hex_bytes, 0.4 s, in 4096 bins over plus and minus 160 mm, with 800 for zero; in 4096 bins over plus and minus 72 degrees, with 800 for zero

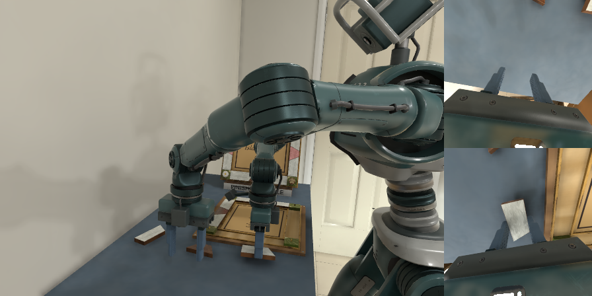R 111 397 740, 0 100 -1, 17 1 99, 39. L -66 346 620, 0 100 0, 97 0 -26, 54. Base. Camera 430, 1 18 98, 100 -4 0

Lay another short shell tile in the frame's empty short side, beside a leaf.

9EAA5965785B801841BA880080080080080080082B800800800
